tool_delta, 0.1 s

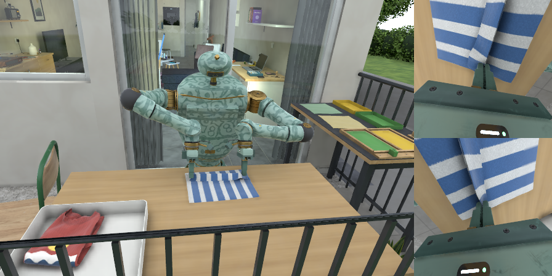R -46 656 974, 1 94 -34, 12 -34 -93, 3. L 200 655 1005, 2 94 -34, -11 34 93, 2. Base. Camera 1461, 2 43 90, 100 -4 0

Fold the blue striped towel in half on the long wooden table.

R500500498501501500510 L500501499500500500515 B500500500
